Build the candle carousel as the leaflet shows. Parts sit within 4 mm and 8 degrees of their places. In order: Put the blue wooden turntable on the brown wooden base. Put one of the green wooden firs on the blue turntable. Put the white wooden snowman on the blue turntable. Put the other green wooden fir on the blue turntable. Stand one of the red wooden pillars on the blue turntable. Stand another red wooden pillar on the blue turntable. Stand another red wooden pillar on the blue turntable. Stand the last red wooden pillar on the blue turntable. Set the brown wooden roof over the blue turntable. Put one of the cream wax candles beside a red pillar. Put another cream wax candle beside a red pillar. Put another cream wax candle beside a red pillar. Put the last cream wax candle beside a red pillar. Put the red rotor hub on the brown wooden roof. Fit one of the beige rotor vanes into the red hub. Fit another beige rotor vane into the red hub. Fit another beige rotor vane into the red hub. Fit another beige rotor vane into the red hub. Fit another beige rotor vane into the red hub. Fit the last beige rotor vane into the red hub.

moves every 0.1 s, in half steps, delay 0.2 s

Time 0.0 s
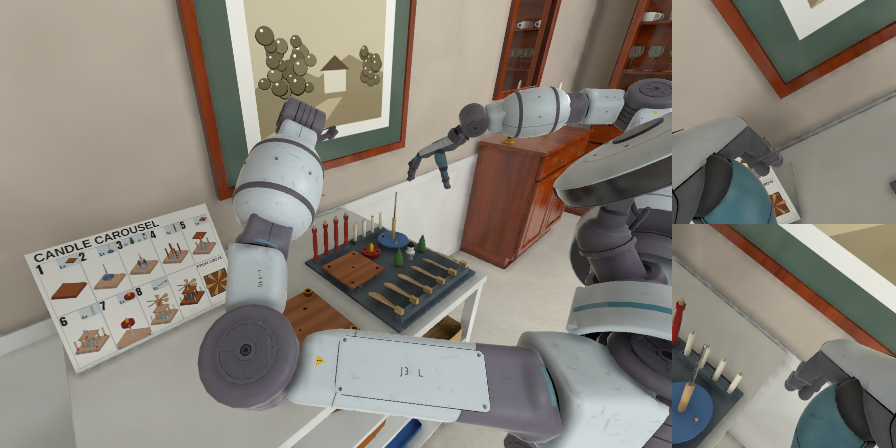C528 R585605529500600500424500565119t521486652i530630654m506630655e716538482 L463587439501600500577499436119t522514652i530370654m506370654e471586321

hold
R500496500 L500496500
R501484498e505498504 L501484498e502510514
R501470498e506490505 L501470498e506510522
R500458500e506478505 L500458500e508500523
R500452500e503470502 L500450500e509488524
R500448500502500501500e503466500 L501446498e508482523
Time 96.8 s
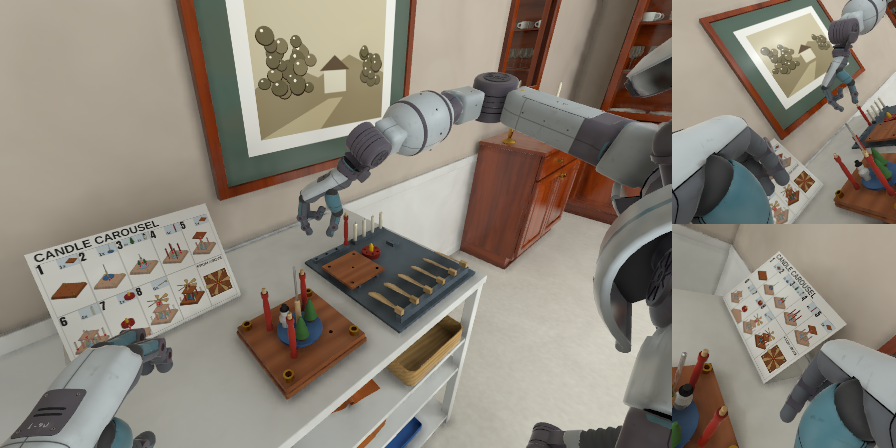C528 R489604439498600501402498517019t521531653i523586654m509554593e613532494 L441593312496586551508551415062t522483653i530401654m506401654e527626239

R530520600
R527510600e559514522
R529518602e554512518
R529518602e557514518
R529518602e551520516
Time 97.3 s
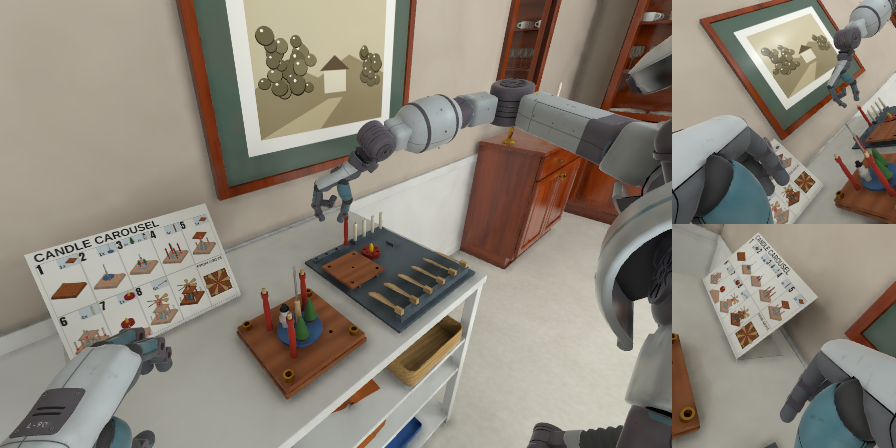C528 R496607466497600501402497517019t521531653i523586654m509554593e630536501 L440592312495586551508551415062t522483653i530401654m506401654e527625239

R528516603e546514512
R527516600
R526518595
R524524581
R518520569e524516505
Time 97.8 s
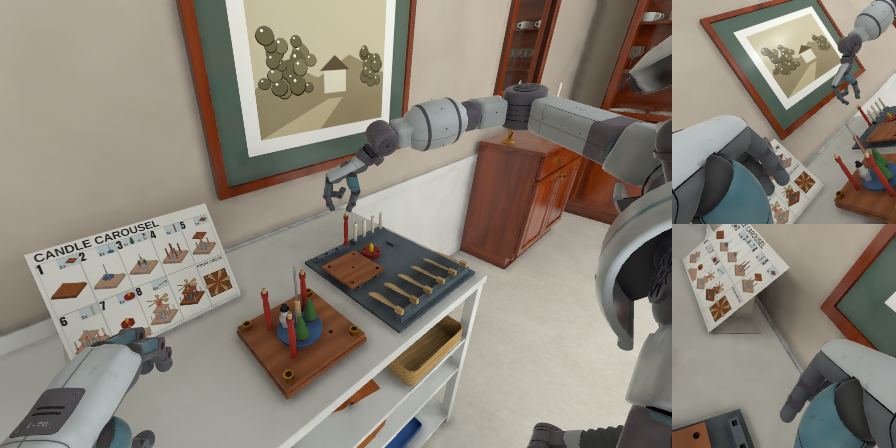C528 R503611492497600501402496517019t521531653i523586654m509554593e643540505 L440592312495586551508551415062t522483653i530401654m506401654e527625239

R512520544502500501500e510508503
R506522525e506510502
R501514508e504506501
R500508503e500502500
hold
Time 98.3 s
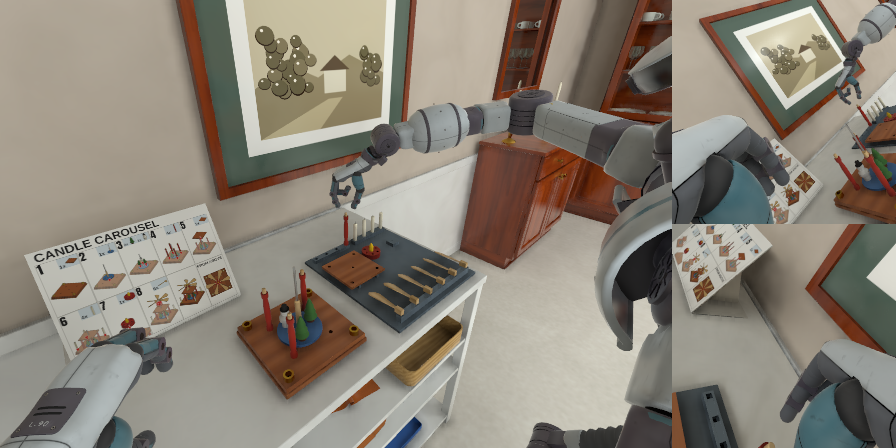C528 R508617508496600501402496517019t521531653i523586654m509554593e649544506 L440592312495586551508551415062t522483653i530401654m506401654e527625239

hold
R501510498
R500522500
R500536500
R500542500500502500500
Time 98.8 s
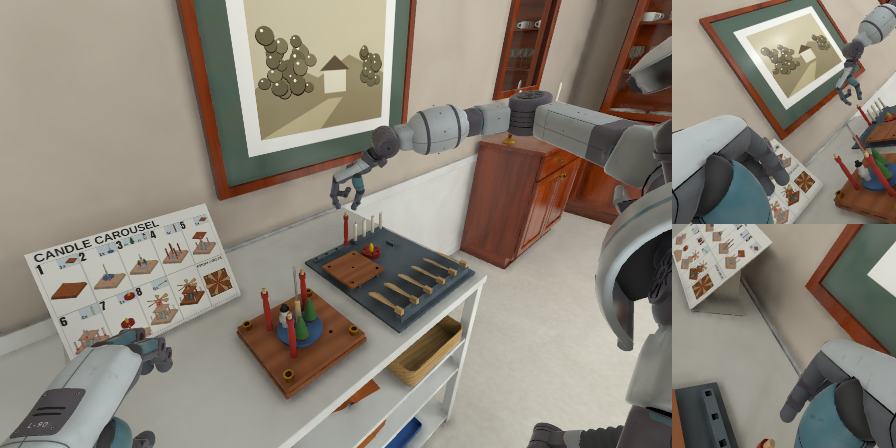C528 R508618508496600501402496517019t521531653i523586654m509554593e649545506 L440592312495586551508551415062t522483653i530401654m506401654e527625239

R500538500
R500526500
R500514500
hold
hold
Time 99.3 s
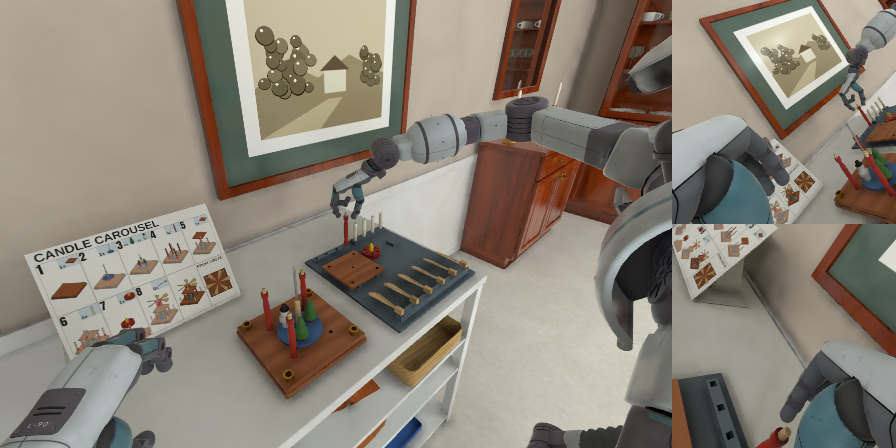C528 R508627508496600501402496518019t521531653i523586654m509554593e647549506 L440592312495586551508551415062t522483653i530401654m506401654e527625239

Rt500501500
Rt500504500i500496500
Rt500508500i501493500
Rt500510500i501490500
Rt500510500i501490500
Rt500501500i500498500
Rt501506498i501493498m500500497
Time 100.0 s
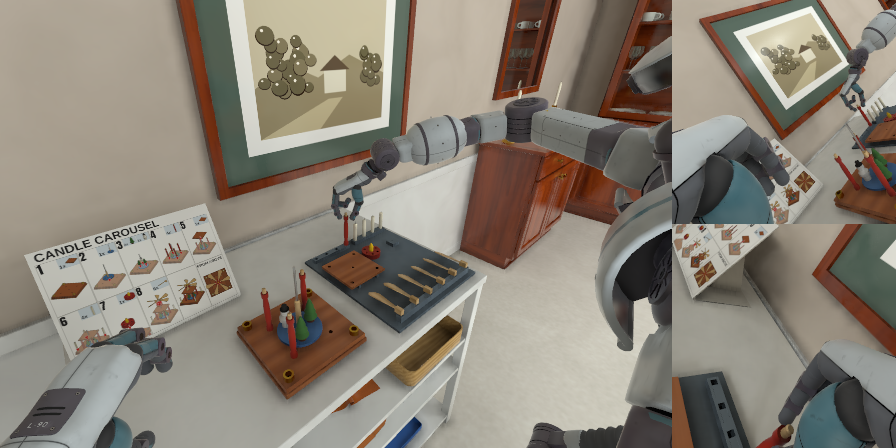C528 R508628508496600501402496518009t521538653i523579655m509554593e647550506 L440592312495586551508551415062t522483653i530401654m506401654e527625239

Rt501511496i502488496m500499496
Rt501513496i502488496
Rt501513496i502487496m500500496
Rm500500496
Rm500500496
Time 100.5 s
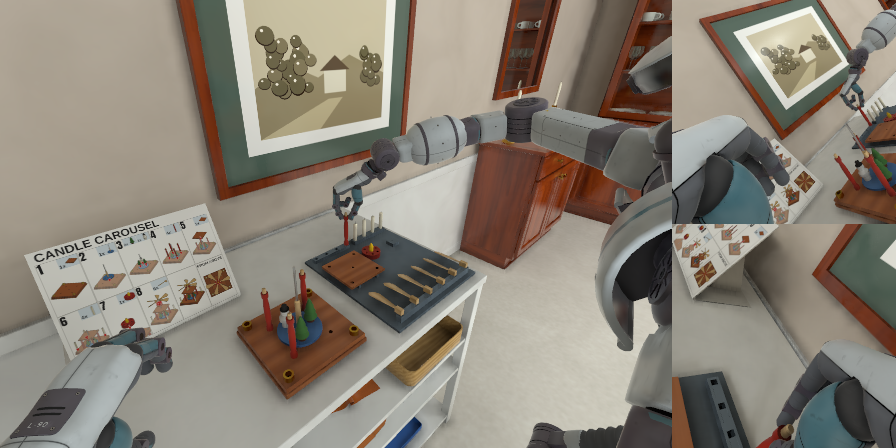C528 R508628508496600501402496518002t521542652i524575654m509554589e647550506 L440592312495586551508551415062t522483653i530401654m506401654e527625239

Rm500500496
R500498500e503492500
R500488500m500500496e503488500
R500474497e503486500
R500462487m500500497e503482500
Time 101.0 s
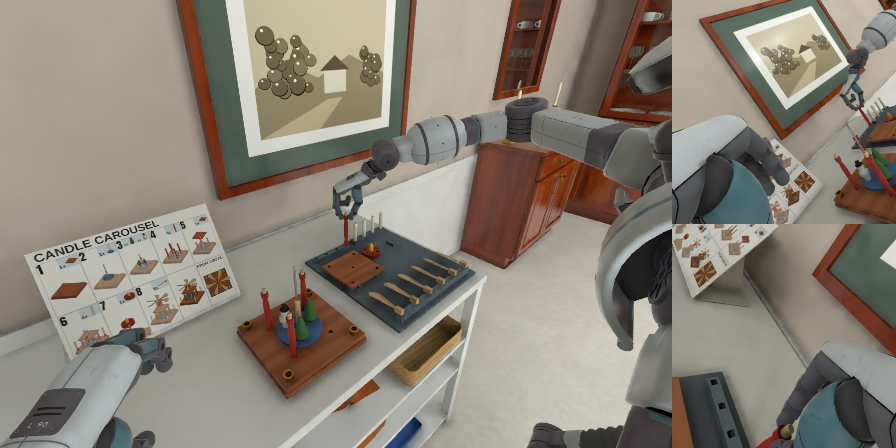C528 R508628508496600501402496518002t521542652i524575654m509554583e647549506 L440592312495586551508551415062t522483653i530401654m506401654e527625239

R496454472e501476498
R492460444m500501498e497476498
R490470417e485480496
R487482400e476484495
R486488395e472488494
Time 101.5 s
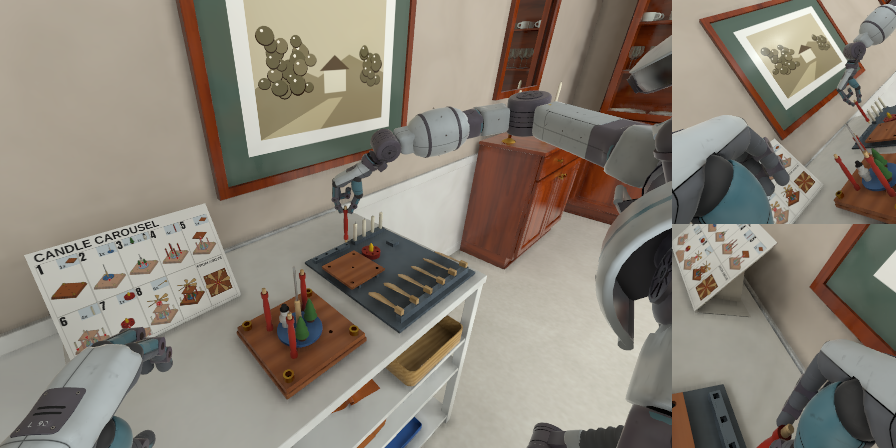C528 R507619502496600501402496518002t521542652i524575654m509554580e648544506 L440592312495586551508551415062t522483653i530401654m506401654e527625239

R485494394e462488491
R486500395e457494490
R485498394e457496490
R488500393e450500487
R486500392e448498486
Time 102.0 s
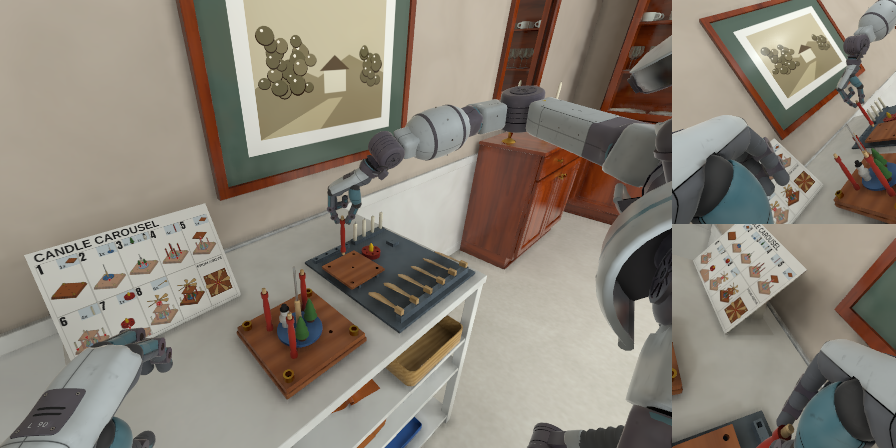C528 R504616475496600501402496518003t521542652i524575654m509555579e639541504 L440592312495586551508551415062t522483653i530401654m506401654e527625239

R485498394e443494482
R486500395e438496479
R486500395e435500476
R486502395e435498474
R486500395e431496468
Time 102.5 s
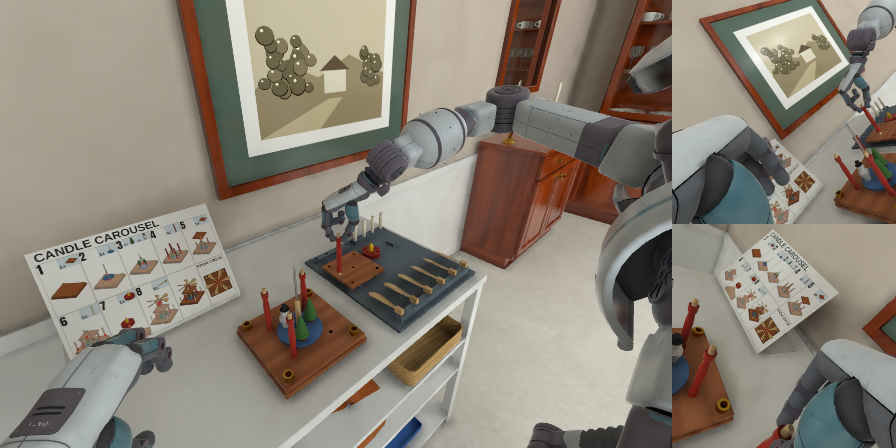C528 R500616447496600501402496518003t521542652i524575654m509555579e625540500 L440592312495586551508551414062t522483653i530401654m506401654e527625239

R485500394e428500466
R488506393e424506461
R487504398e429506462
R486500405e433502460
R491514418e442508464
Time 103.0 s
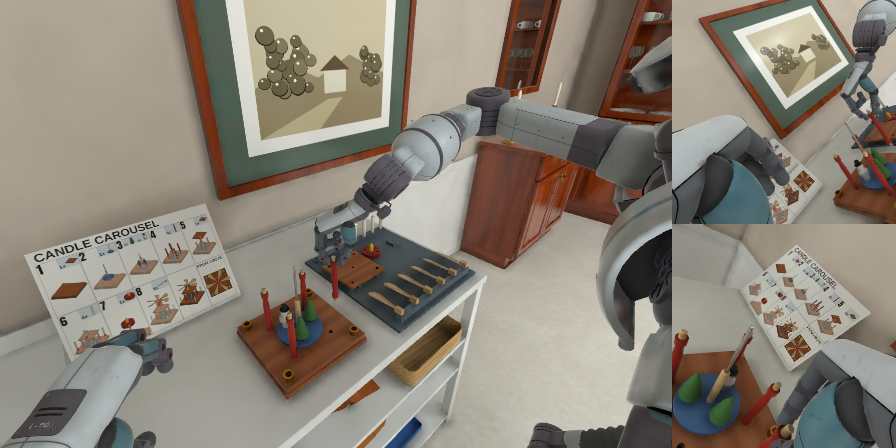C528 R496617419496600501402496518003t521542652i524575654m509555579e607541492 L441593312496586551508551414062t522483653i530401654m506401654e528625239

R491510436
R496518462
R499522484
R501514498
hold
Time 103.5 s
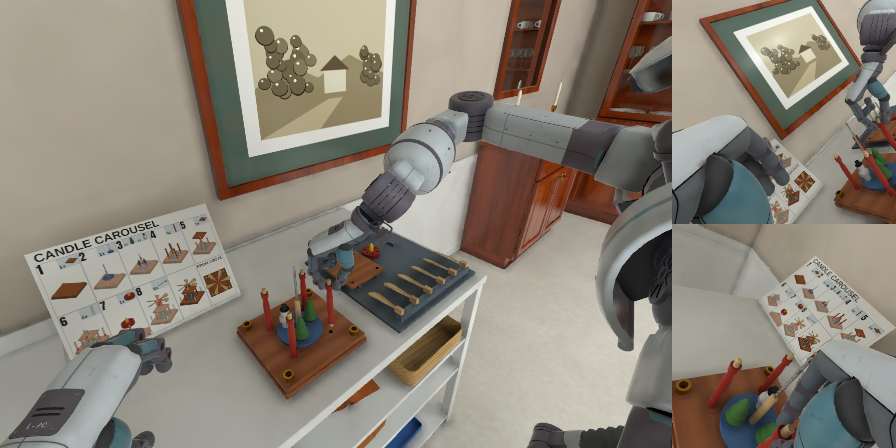C528 R493619400496600502402496518003t521542652i524575654m509555579e593542483 L440592311495586551508551415062t522483653i530401654m506401654e527625239

hold
R500500500
hold
R499506502
R499510502500500503500t502512497m500501500
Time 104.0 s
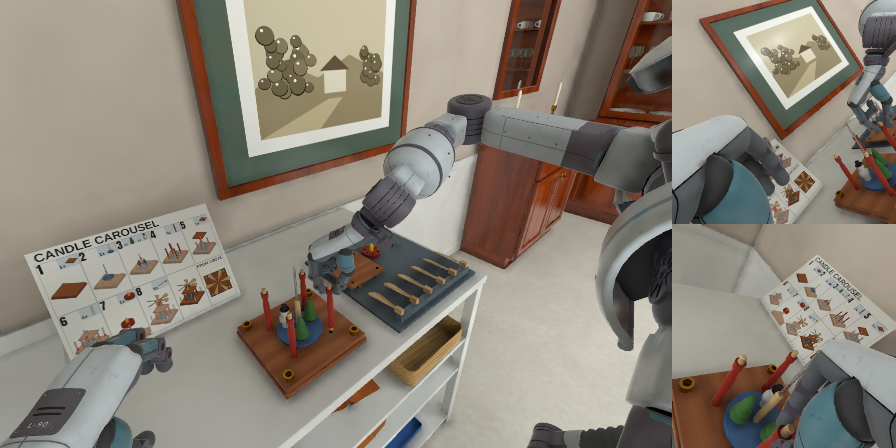C528 R494621400496600501402496518003t521542652i524575654m509555579e593544483 L440592312495586551508551415062t522483653i530401654m506401654e527625239

R499512502
R500510500
R500508500
R500510500
R500514500
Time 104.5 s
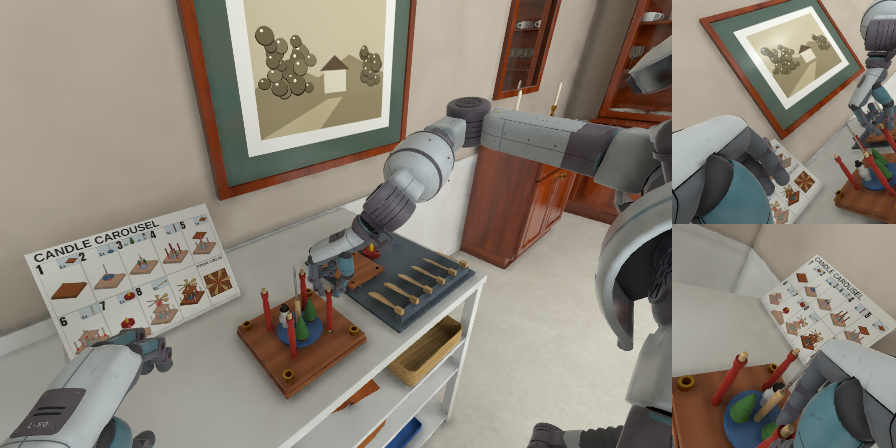C528 R493623400495600501402495518003t521542652i524575654m509556579e593546484 L440592312495586551508551415062t522483653i530401654m506401654e527625239

R500516500e497502498
R500510500
R500508500
hold
hold
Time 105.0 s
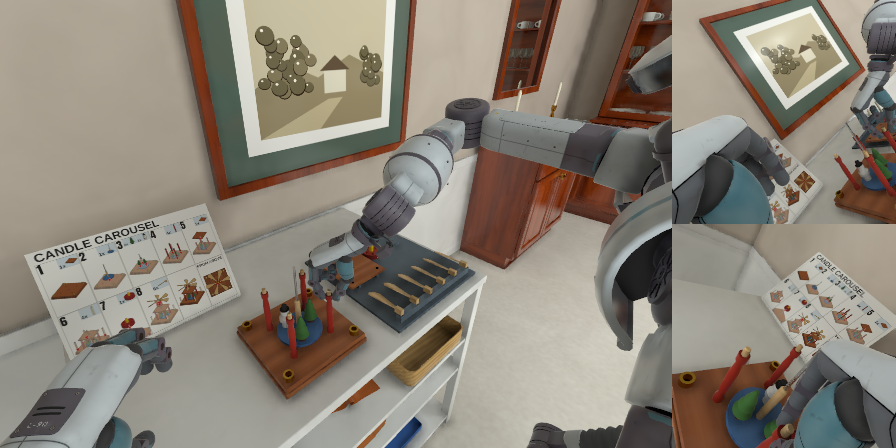C528 R493626400495600501402495518003t521542653i524574654m509556579e592546483 L440592312495586551508551415062t522483653i530401654m506401654e527625239

hold
Rt502511497i502489497
Rt501505499i501495499
Rt500499500i499500500
Ri500501500
R500502500t500499500
Ri500501500
Rt500498500i499502500
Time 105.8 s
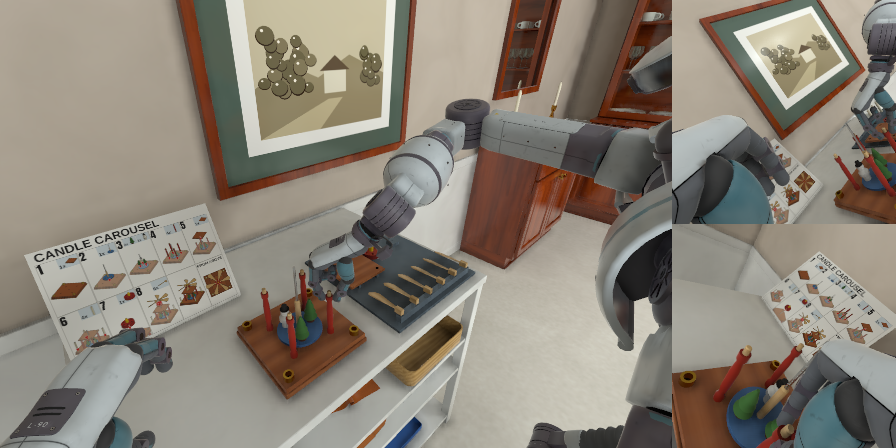C528 R493626400495600501402495518005t521540653i524576655m509556579e592547483 L440592312495586551508551415062t522483653i530401654m506401654e527625239

Rt500493500i499506500m500499502
Rt500491500i499508500m500501505
Rm500500506
Rm500497507
Rm500498508
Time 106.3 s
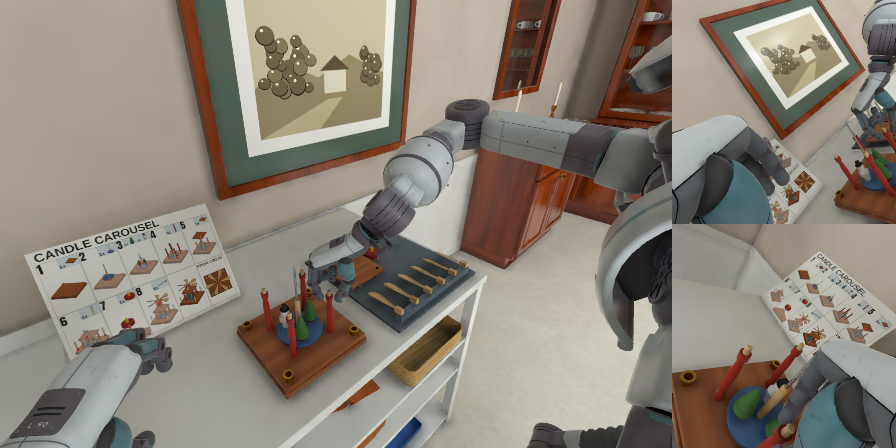C528 R493627400495600501402495518014t521534653i523582655m509556581e592547483 L440592312495586551508551415062t522483653i530401654m506401654e527625239

hold
R500490500m499502504
R500478503m499501503
R506480522500504500500
R514494548498510499500t500499500i499501500e530492520
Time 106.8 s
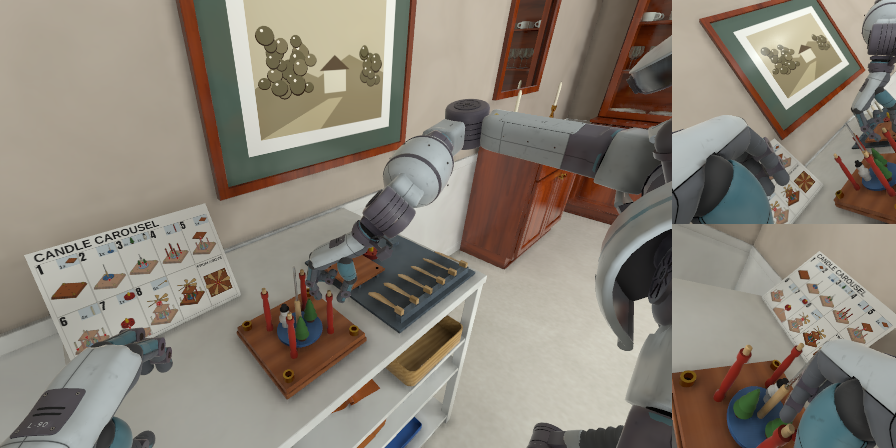C528 R493626400495600501402495518019t521531653i523585655m509554591e592547483 L440592312495586551508551415062t522483653i530401654m506401654e527625239

R519510574498516499500t500495501i499505500e543498530
R523518592500522500500t500492501i499508500e550506533
R527526600501528498500t500489500i499510500e554516535
R526528605500534497500t500489500i499511500e552516531
R528534603500536497500t500488500i499511500e550520530
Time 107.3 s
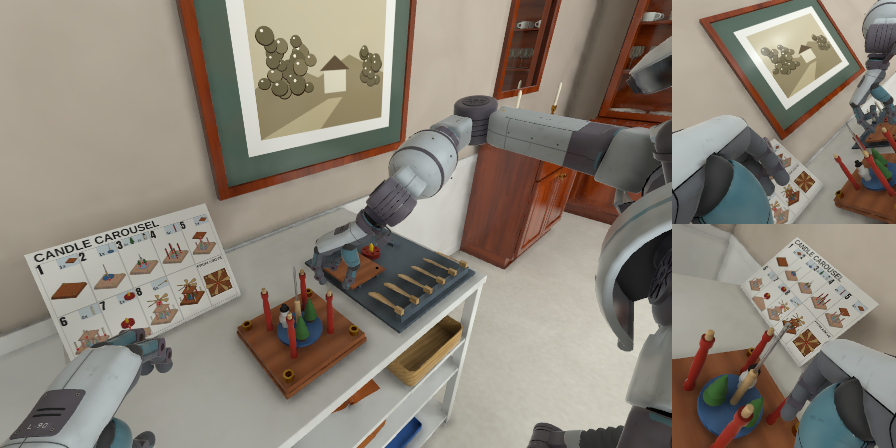C528 R497626414495600501404495529025t521527653i522589655m508555593e601546489 L440592312495586551508551415062t522483653i530401654m506401654e527625239

R525530604500536500500t501488500i500511500e546518525
R528532603501536498500t500488500i500511500e546518522
R526532605501536498500t500489500i500511500e543516520
R526534602501534498500t500489500i500511500e541516518
R527540598498530499500t500489500i500511500e538520516
